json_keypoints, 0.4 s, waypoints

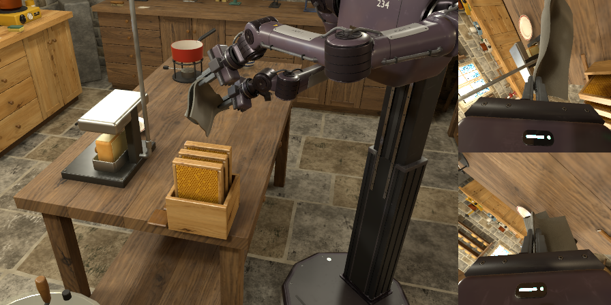R 337 -432 1037, 41 -69 -60, 30 72 -62, 5. L 464 -322 1193, 43 -65 -63, -1 69 -72, 5. Camera 1003 752 1681, -43 -73 -53, -86 51 0
{"right": {"points": [287.0, -349.6, 1108.5, 332.8, -441.0, 1044.4, 340.3, -423.0, 1028.8]}, "left": {"points": [413.0, -244.3, 1268.2, 464.2, -313.4, 1183.7, 464.5, -330.6, 1201.5]}}

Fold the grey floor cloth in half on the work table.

{"right": {"points": [237.1, -378.3, 1086.5, 274.7, -474.1, 1024.0, 276.0, -461.4, 1008.5]}, "left": {"points": [394.6, -243.3, 1199.5, 427.1, -325.0, 1117.0, 429.9, -338.7, 1134.7]}}
